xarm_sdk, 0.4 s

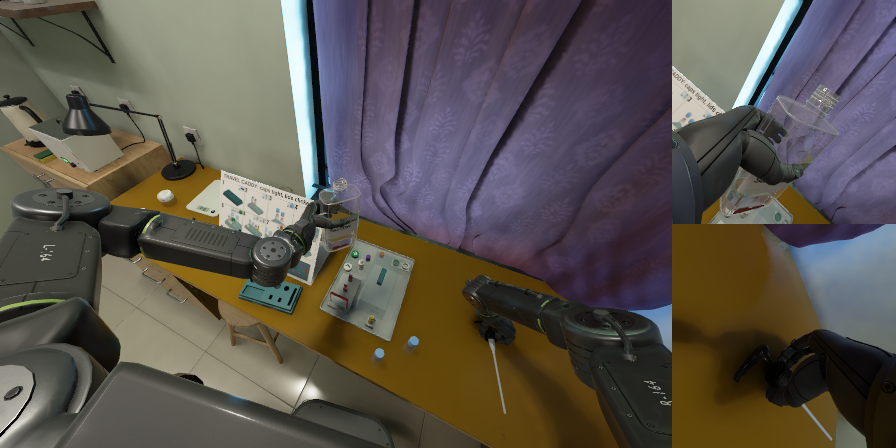R 457 -375 770, -29 0 -96, 4 -100 -1, 33, tips 13 16 105, 20 61 106, 5 62 105, -9 34 56, -18 33 50. L 501 102 1134, 55 -79 -26, -82 -57 0, 43, tips 13 -14 105, 17 -71 107, 3 -70 106, -11 -69 102, -23 -70 92. Base. Head 14 49. Camera 130 20 1530, 64 16 -75, 25 -97 0
right.set_servo_cartesian([457.4, -375.3, 769.5, -179.6, 17.1, 2.2])
right.set_gripper_position(345)
right.move_thumb(12.9, 16.3, 104.6)
right.move_index(19.9, 61.2, 105.5)
right.move_middle(5.3, 61.9, 105.5)
right.move_ring(-8.6, 33.8, 55.6)
right.move_little(-17.6, 32.8, 50.2)
left.set_servo_cartesian([501.2, 101.7, 1133.8, -179.7, -74.8, -55.2])
left.set_gripper_position(456)
left.move_thumb(13.4, -14.5, 104.6)
left.move_index(17.3, -71.1, 106.7)
left.move_middle(2.9, -69.5, 105.7)
left.move_ring(-10.9, -69.3, 101.9)
left.move_little(-23.4, -70.1, 91.8)
base.move(0.0, 0.0, 0.0)
head.move(14.4, 48.6)

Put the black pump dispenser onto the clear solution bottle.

right.set_servo_cartesian([457.4, -375.4, 769.6, -179.6, 17.1, 2.2])
right.set_gripper_position(144)
right.move_thumb(13.2, 25.5, 103.1)
right.move_index(19.6, 54.7, 104.4)
right.move_middle(5.4, 55.9, 104.2)
right.move_ring(-8.7, 33.8, 54.0)
right.move_little(-17.6, 32.8, 48.7)
left.set_servo_cartesian([501.1, 101.7, 1134.2, -179.7, -74.7, -55.3])
left.set_gripper_position(302)
left.move_thumb(15.1, -46.8, 93.6)
left.move_index(17.4, -63.3, 107.1)
left.move_middle(3.6, -53.3, 102.6)
left.move_ring(-10.6, -65.0, 101.4)
left.move_little(-24.1, -69.5, 91.9)
head.move(14.2, 48.6)
